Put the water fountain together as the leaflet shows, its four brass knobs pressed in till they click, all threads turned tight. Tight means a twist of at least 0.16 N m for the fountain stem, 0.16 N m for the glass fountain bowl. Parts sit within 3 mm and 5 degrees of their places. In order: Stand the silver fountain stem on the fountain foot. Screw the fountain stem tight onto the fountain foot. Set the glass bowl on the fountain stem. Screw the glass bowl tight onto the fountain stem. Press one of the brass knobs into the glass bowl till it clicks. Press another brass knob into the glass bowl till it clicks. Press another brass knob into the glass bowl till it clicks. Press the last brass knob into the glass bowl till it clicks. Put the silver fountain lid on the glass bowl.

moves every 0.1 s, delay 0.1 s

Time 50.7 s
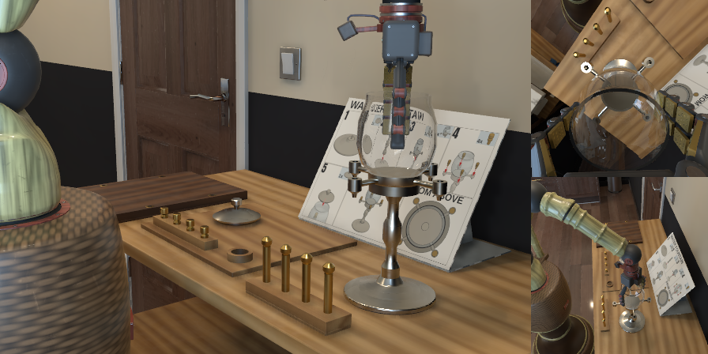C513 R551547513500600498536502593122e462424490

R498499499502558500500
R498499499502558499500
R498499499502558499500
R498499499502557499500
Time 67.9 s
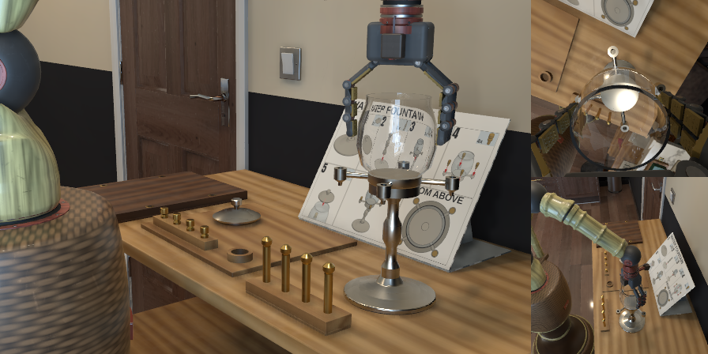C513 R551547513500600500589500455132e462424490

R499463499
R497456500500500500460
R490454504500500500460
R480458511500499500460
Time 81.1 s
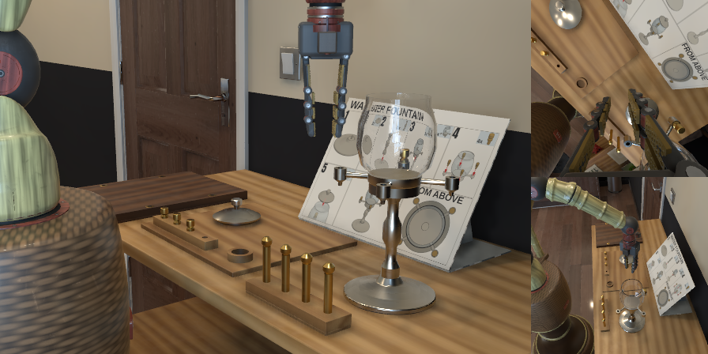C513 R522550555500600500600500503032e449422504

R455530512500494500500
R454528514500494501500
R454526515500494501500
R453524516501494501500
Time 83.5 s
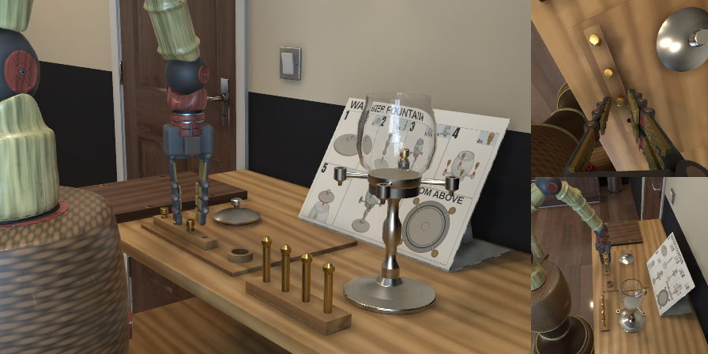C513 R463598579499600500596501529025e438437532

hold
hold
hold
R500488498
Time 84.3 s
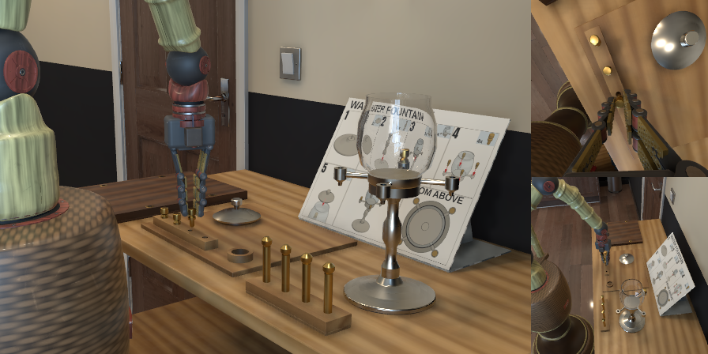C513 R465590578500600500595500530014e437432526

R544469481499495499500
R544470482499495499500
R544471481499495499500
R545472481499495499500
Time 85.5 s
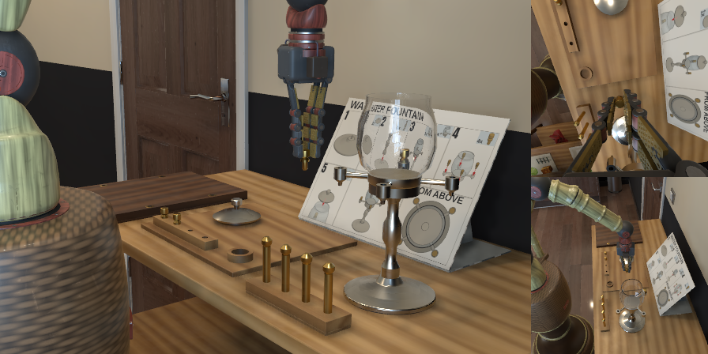C513 R524555555500600500588500548014e453424505

R546476480499495500500
R546476480499495499500
R546477479500496499500
R545477477500496499500
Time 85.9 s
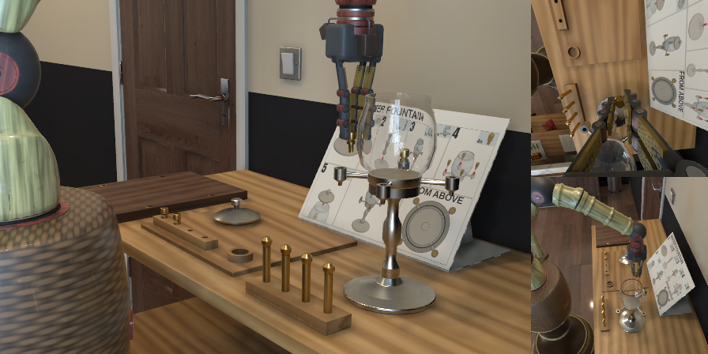C513 R543546547499600500584501555014e462427503

R544478475500496499500
R543479473500495499500
R542481470500495499500
R539484465500495499500
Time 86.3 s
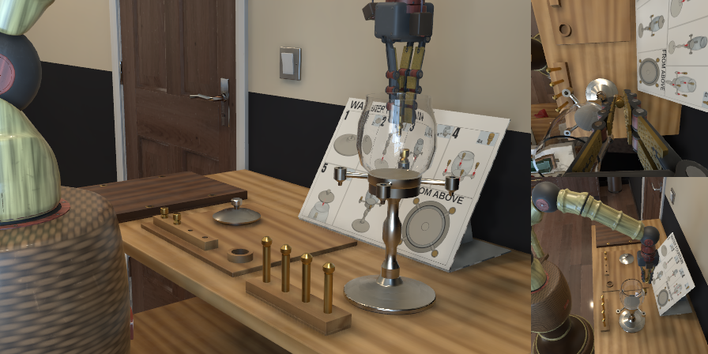C513 R562538537499600500580500560014e471430499

R534488460499496499500
R524494453499496499500
R512502449500496499500
R498512451500497499500
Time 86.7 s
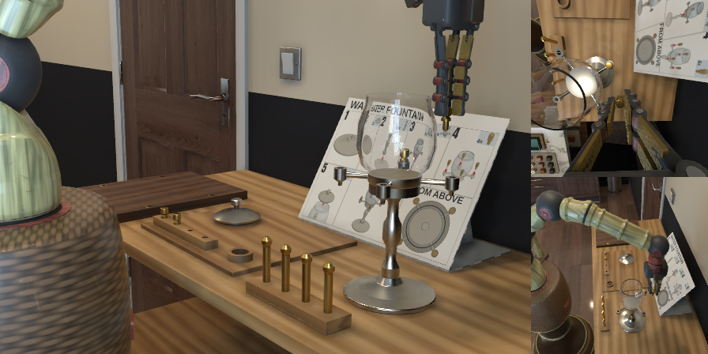C513 R575535520500600500576500565014e477432492

R488519457
R488523473
R494520488
R498513498
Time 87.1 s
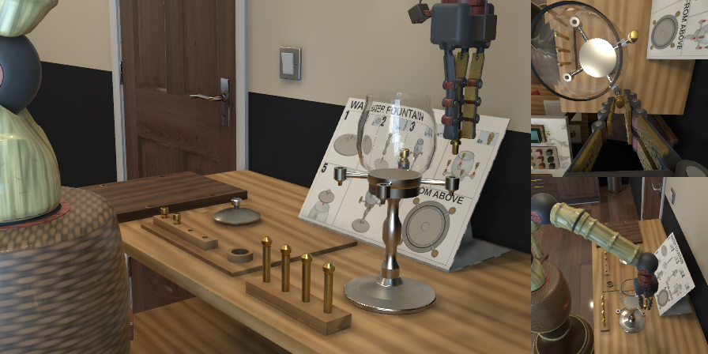C513 R572543505500600500575499566014e476432488

R499504501
hold
R498497499
hold
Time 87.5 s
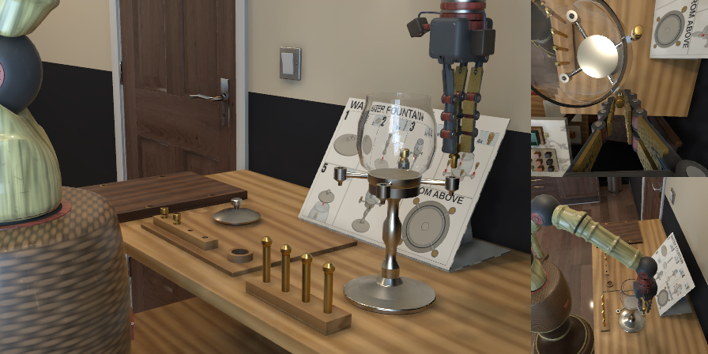C513 R572546505500600500575500566014e476432488

hold
R499500500
R499502500
R498504500
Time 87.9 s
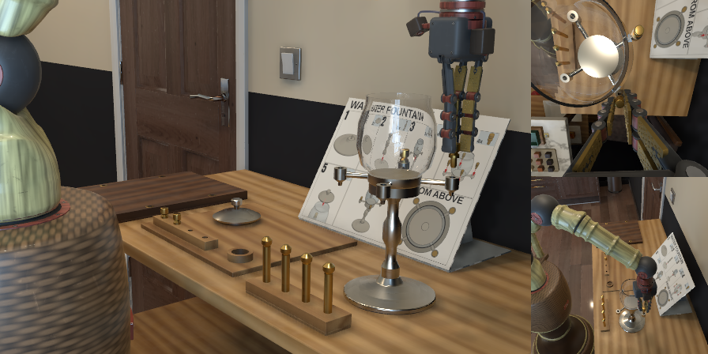C513 R572546505500600500575500566014e476432488

R498504499
R498504499
R499504499
R499504499
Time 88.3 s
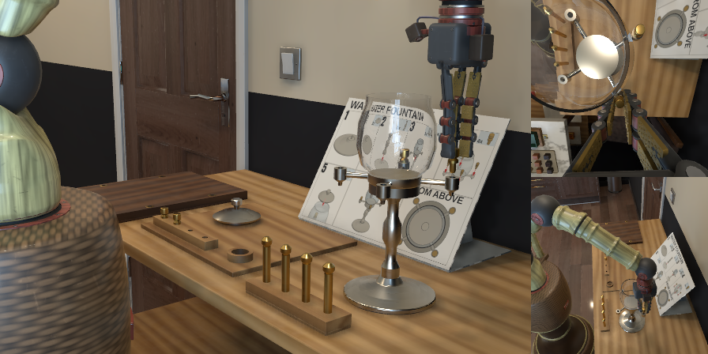C513 R571548505500600500575500566014e477433488

R499504499
R499504499
R499504499
R499504499
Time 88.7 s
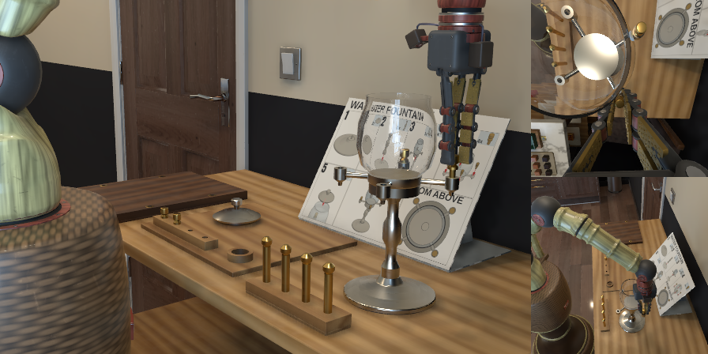C513 R571551505500600500575500566014e478434488

R499504499
R498504499
R498504499
R497504499
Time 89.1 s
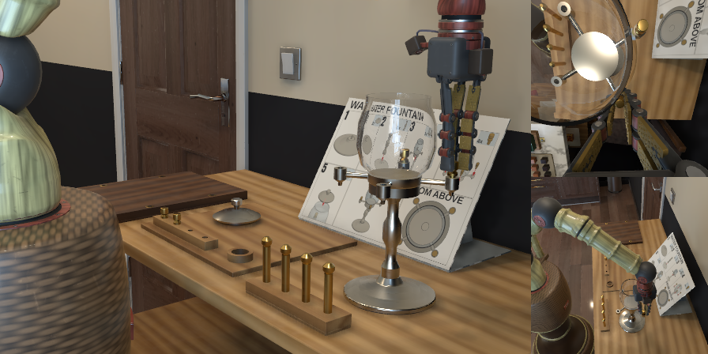C513 R571553505500600500575500566014e478435488

R497505499
R496507499
R496510499
R495512499
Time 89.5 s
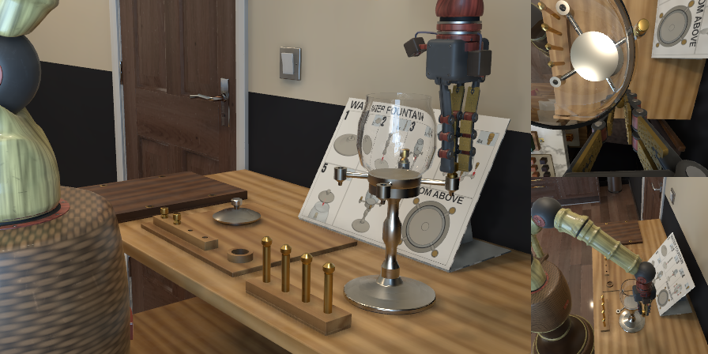C513 R571553505501600500575499566014e478435488

R495514498
R494515498
R493518498
R492520498
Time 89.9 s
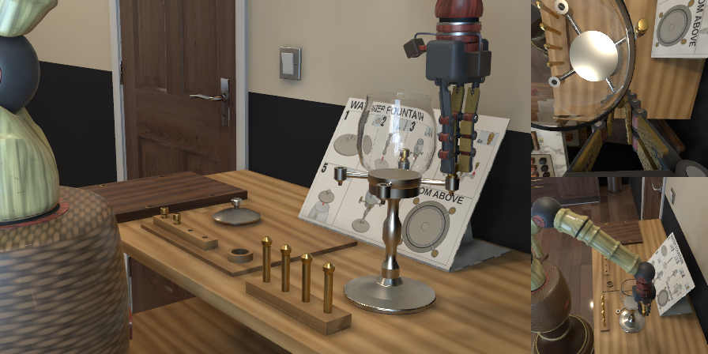C513 R572553505502600500575499566014e478435488

R499499499500500501500
R499498499500500502500
hold
hold
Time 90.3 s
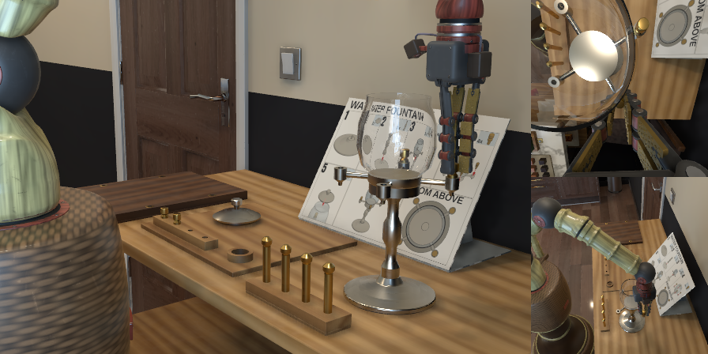C513 R572554505501600500575499566014e478435488

hold
hold
R498497499500500501510
R497497499500500501508
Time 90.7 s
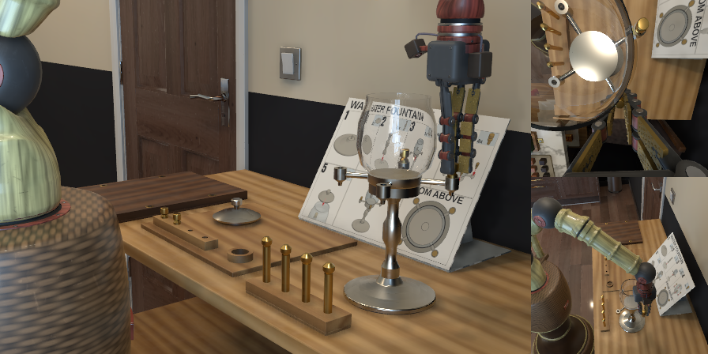C513 R572554505501600500575499566014e478435488

hold
hold
hold
R500499499
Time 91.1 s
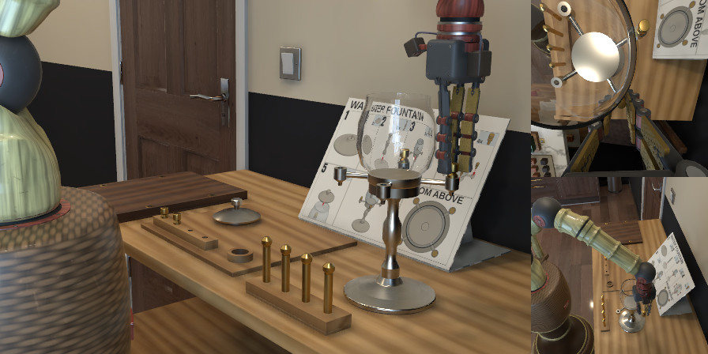C513 R571553505500600500575500566022e478434488

R500496499500500500510
R501485500
R504474506500499500500
R513470522500498500500
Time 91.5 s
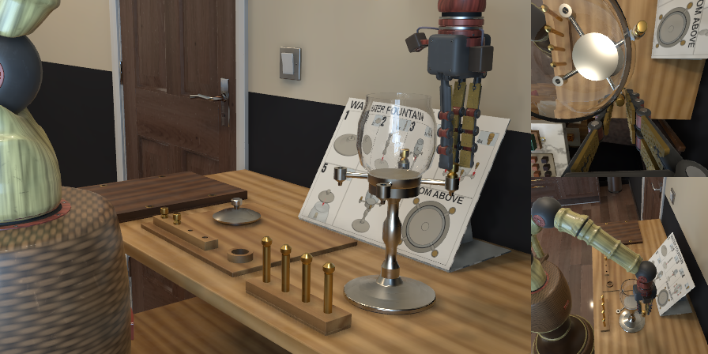C513 R572548506500600500575500566022e477433488

R518476538500497500500
R513484550500496500500
R499492553500496500500
R480497550500497500500
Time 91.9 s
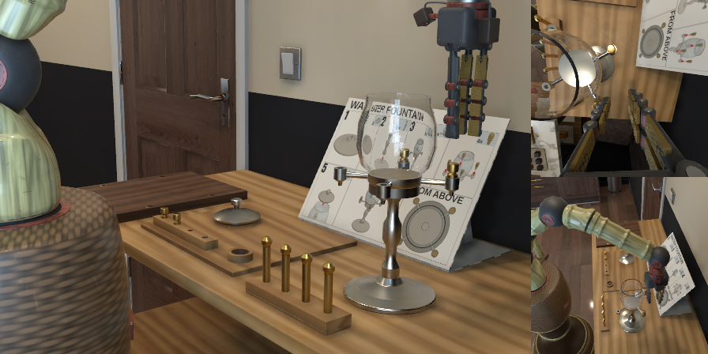C513 R577541525500600499571501570032e480437497

R464502544501497500500
R455506537501496500500
R452509531501496500500
R452511527501497500500
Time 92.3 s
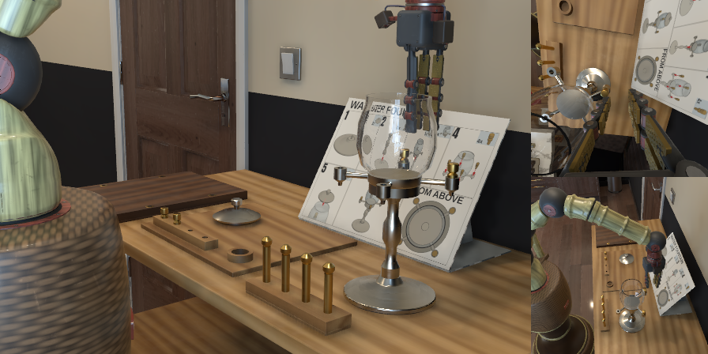C513 R561544542500600499568500574032e471432503

R451512525501497500500
R449513524500496501500
R447513522500496501500
R447514521501497501500
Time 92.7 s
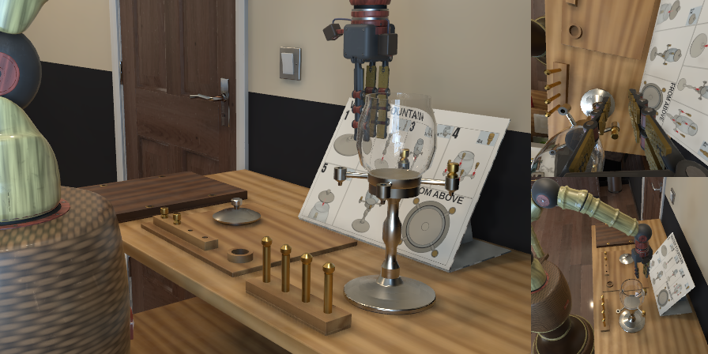C513 R540550552500600499564500577032e460427506

R448513520501497500500
R448514520501497500500
R448515520500496501500
R448516519500496501500
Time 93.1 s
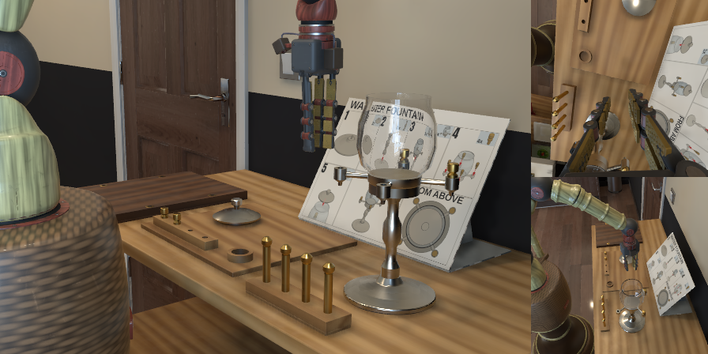C513 R521556560501600500561500579032e452425508

R448516519501497501500
R448516519501497501500
R448516520501496501500
R449517521501496501500
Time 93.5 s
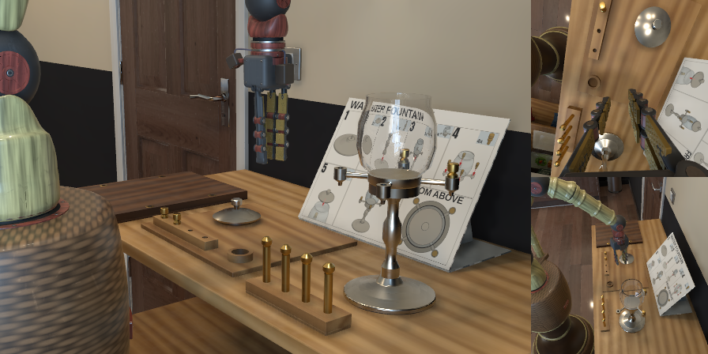C513 R499563569501600499557500582032e444424511

R449518521500497501500
R449519520500497501500
R450520521501496501500
R451521522501496501500
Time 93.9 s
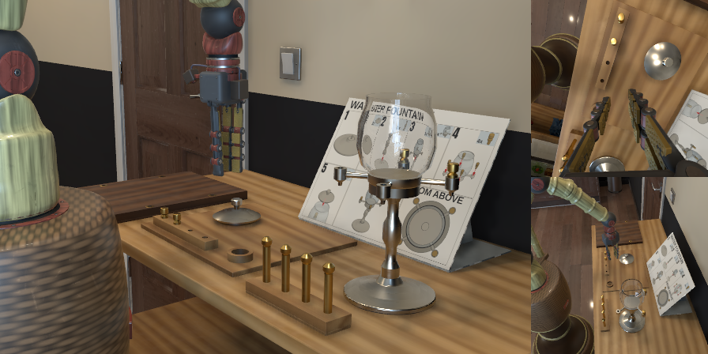C513 R476572579501600499552500586032e436426518

R452522522501497501500
R454524523501497501500
R460526520
R475525513
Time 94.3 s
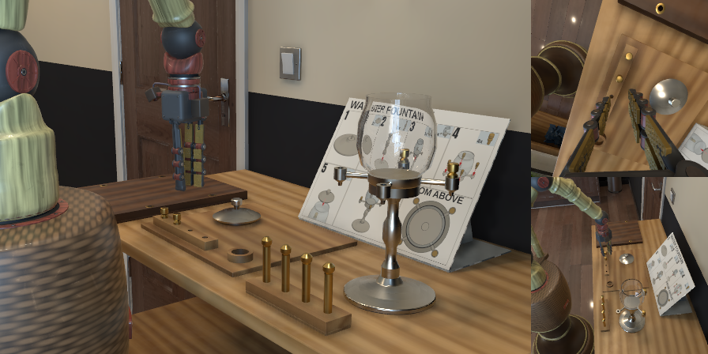C513 R457583588500600499548501588032e431431528

R489520506
R498511501
hold
hold
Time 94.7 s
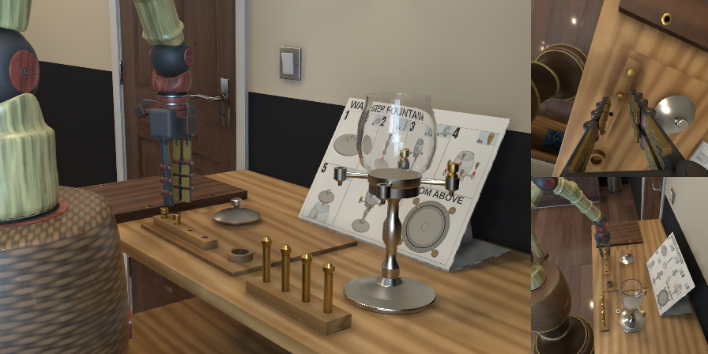C513 R455589590500600500548500588032e432434532

hold
hold
R500508499
R500518499500500499468
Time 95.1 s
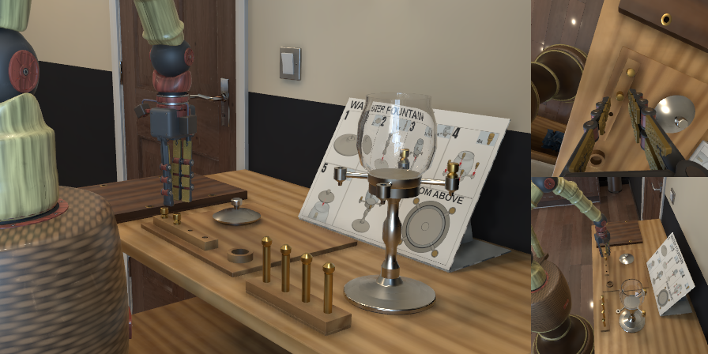C513 R455589590500600500548500588032e432434532

R500522498
R500517500
R499509499
R499502498
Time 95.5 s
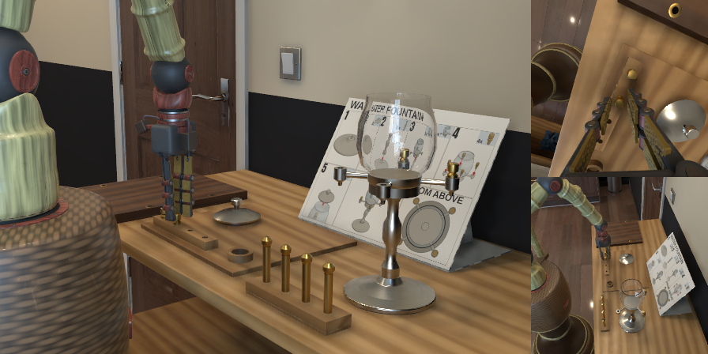C513 R455598590500600500548500588022e434439537

hold
hold
hold
R500487499
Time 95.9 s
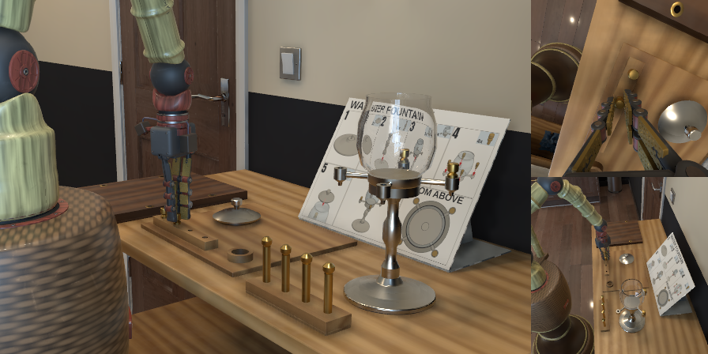C513 R455598590500600500548500588015e433439537

R502475497500499500500
R512466488500497500500
R522465476500496500500
R531466470500496500500
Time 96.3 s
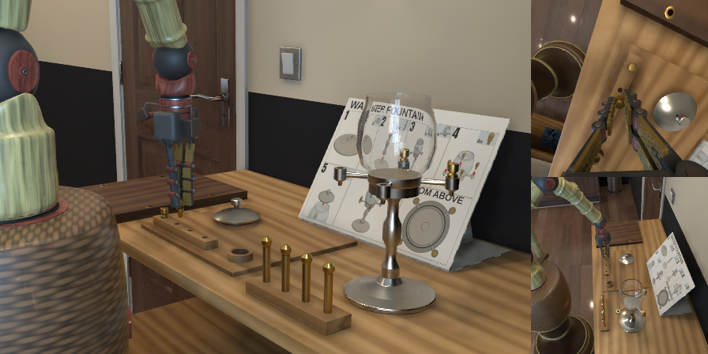C513 R460587585500600500545500589015e433432528

R534468468500495500500
R535471467499495500500
R534472467499495499500
R535472467499495499500
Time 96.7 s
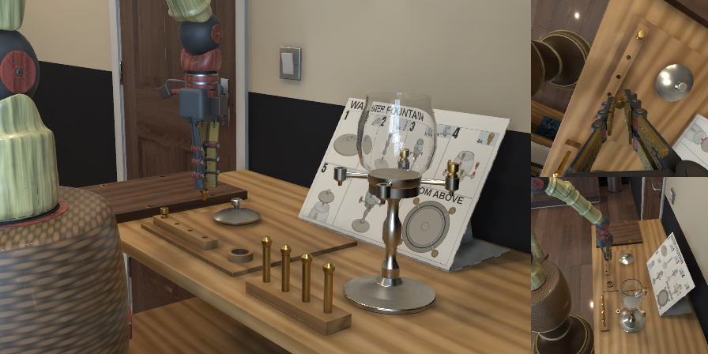C513 R472576574499600501540499592015e435426518

R535472466499495499500
R536473466499495499500
R536474466499495499500
R537475465498495500500
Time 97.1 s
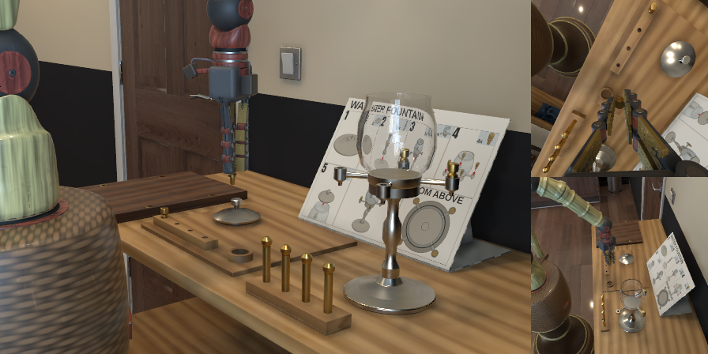C513 R489564559500600501532499595015e437420504

R537476465498495500500
R537476465499495499500
R537477465499495499500
R537477464499495499500
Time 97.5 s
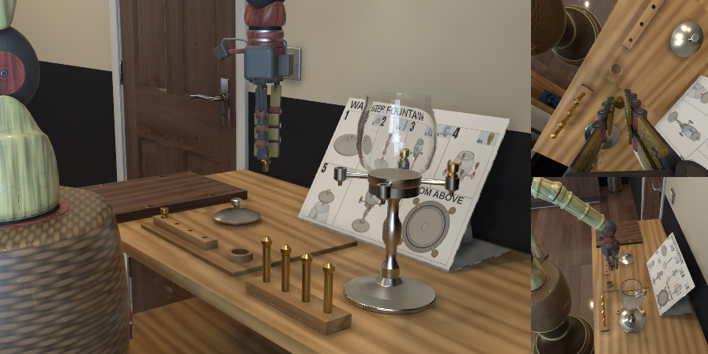C513 R504555545499600501525499597015e438418497

R538477464499494499500
R537478464499494499500
R537479464499495499500
R538482464499495499500
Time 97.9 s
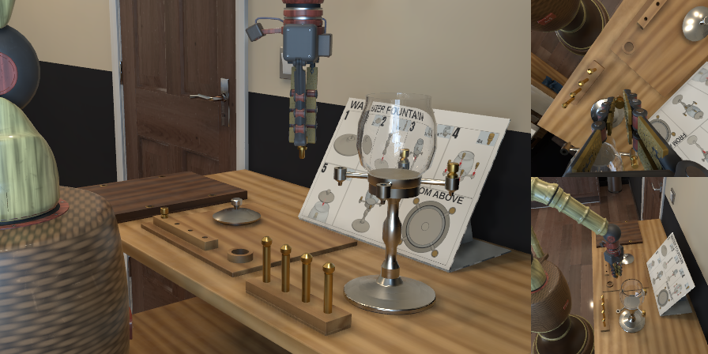C513 R519546531500600501518499598015e441417492

R536486467499496500500
R525497477499497500500
R512508487499499499500
R502509495
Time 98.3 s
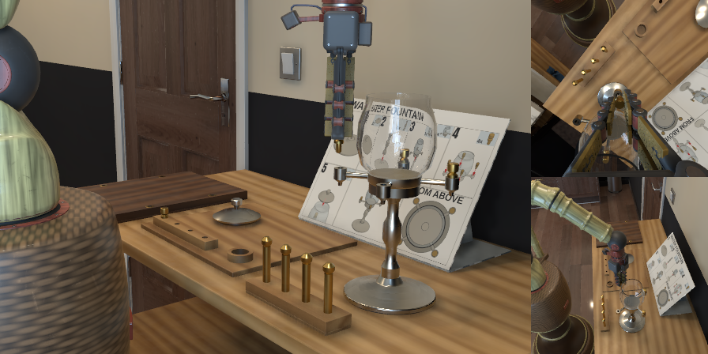C513 R530544521499600501513500599015e446418490

hold
hold
hold
hold
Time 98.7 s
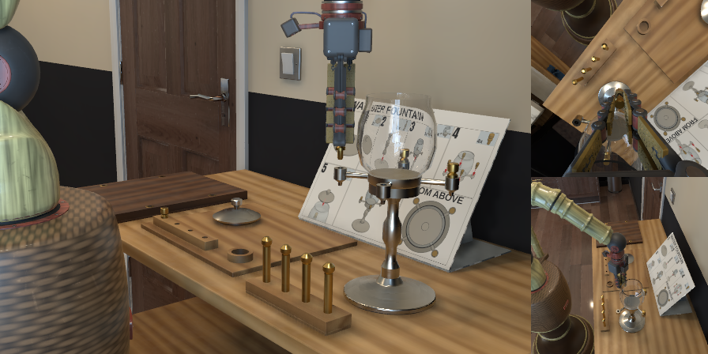C513 R530546521500600500513500599015e447418490

hold
R500500499
R499502499
R498503499
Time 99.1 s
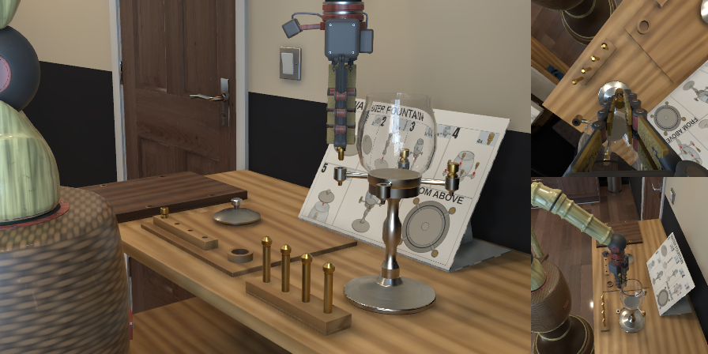C513 R530546521500600500514500599015e448419490

R498504499
R499504499
R499504498
R499504498
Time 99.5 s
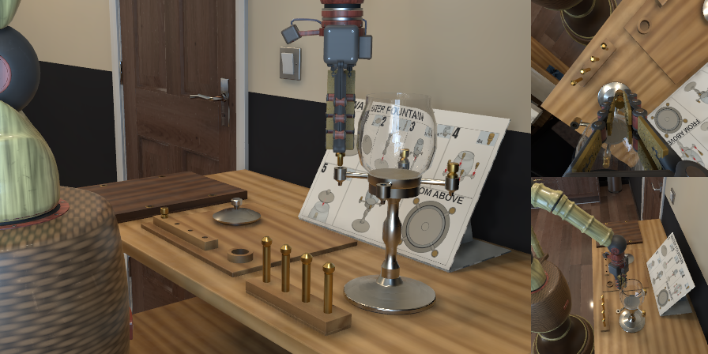C513 R530549521500600500514500599015e448419490

R499504498
R499504499
R499504499
R499504499
